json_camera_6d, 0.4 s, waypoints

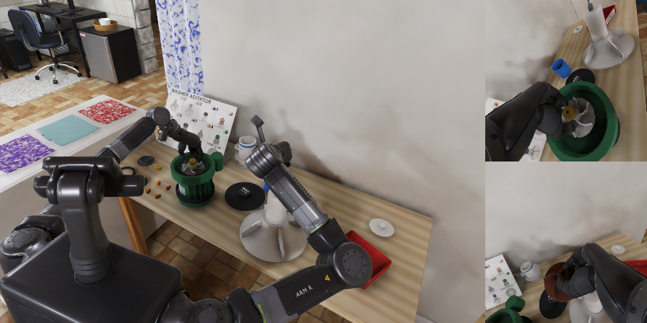R 80 -30 971, -33 6 94, 91 -23 33, 11, tips 15 28 124, 16 64 125, 7 45 63, -10 43 56, -22 42 51. L -199 -5 1210, -1 80 60, -99 7 -11, 21, tips 17 -22 124, 15 -72 126, 7 -43 68, -10 -40 61, -22 -40 55. Base. Camera 928, 2 -80 -61
{"right": {"position": [0.080, -0.030, 0.971], "rotation": [-0.236, -0.972, -0.025, 0.914, -0.230, 0.333], "gripper": 0.011, "thumb": [0.015, 0.028, 0.124], "index": [0.016, 0.064, 0.125], "middle": [0.007, 0.045, 0.063], "ring": [-0.010, 0.043, 0.056], "little": [-0.022, 0.042, 0.051]}, "left": {"position": [-0.199, -0.005, 1.210], "rotation": [0.133, 0.598, -0.790, -0.991, 0.072, -0.113], "gripper": 0.021, "thumb": [0.017, -0.022, 0.124], "index": [0.015, -0.072, 0.126], "middle": [0.007, -0.043, 0.068], "ring": [-0.010, -0.040, 0.061], "little": [-0.022, -0.040, 0.055]}, "base": [0.000, 0.000, 0.000]}

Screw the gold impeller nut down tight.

{"right": {"position": [0.095, -0.022, 0.962], "rotation": [-0.236, -0.971, -0.026, 0.914, -0.231, 0.333], "gripper": 0.000, "thumb": [0.019, 0.052, 0.116], "index": [0.019, 0.041, 0.116], "middle": [0.007, 0.045, 0.063], "ring": [-0.010, 0.043, 0.057], "little": [-0.022, 0.042, 0.050]}, "left": {"position": [-0.199, -0.022, 1.199], "rotation": [0.128, 0.599, -0.790, -0.992, 0.068, -0.108], "gripper": 0.033, "thumb": [0.015, -0.013, 0.124], "index": [0.015, -0.080, 0.126], "middle": [0.006, -0.043, 0.073], "ring": [-0.010, -0.040, 0.064], "little": [-0.021, -0.040, 0.056]}, "base": [0.000, 0.000, 0.000]}
